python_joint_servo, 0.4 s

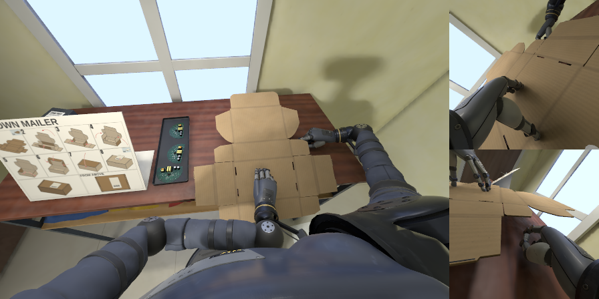R joints 11 50 8 51 110 -91 -95, 441 -492 815, 15 43 -89, 49 75 45, 0, tips 33 78 94, 29 109 121, 5 40 64, -10 37 58, -22 37 54. L joints 31 -9 -101 100 -31 -90 66, 300 -222 840, 46 -9 -88, -74 52 -44, 96, tips 15 12 123, 21 -106 124, 4 -108 125, -13 -107 122, -28 -104 102. Torso joints 706. Base. Head -16 54. Camera 119 -20 1407, 56 -16 -81, -28 -96 0
right.servo_j([0.192, 0.878, 0.136, 0.897, 1.923, -1.592, -1.658])
right.gripper.move(0.000)
right.move_thumb(0.033, 0.078, 0.094)
right.move_index(0.029, 0.109, 0.121)
right.move_middle(0.005, 0.040, 0.064)
right.move_ring(-0.010, 0.037, 0.058)
right.move_little(-0.022, 0.037, 0.054)
left.servo_j([0.539, -0.154, -1.756, 1.753, -0.536, -1.565, 1.161])
left.gripper.move(0.096)
left.move_thumb(0.015, 0.012, 0.123)
left.move_index(0.021, -0.106, 0.124)
left.move_middle(0.004, -0.108, 0.125)
left.move_ring(-0.013, -0.107, 0.122)
left.move_little(-0.028, -0.104, 0.102)
torso.move(0.706)
base.move(0.000, 0.000, 0.000)
head.move(-0.281, 0.944)

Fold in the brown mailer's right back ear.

right.servo_j([0.194, 0.808, 0.068, 1.058, 1.913, -1.526, -1.584])
right.move_index(0.029, 0.109, 0.122)
right.move_ring(-0.010, 0.037, 0.059)
right.move_little(-0.021, 0.038, 0.055)
left.servo_j([0.535, -0.149, -1.761, 1.739, -0.551, -1.553, 1.166])
left.move_thumb(0.016, 0.011, 0.123)
left.move_middle(0.004, -0.107, 0.125)
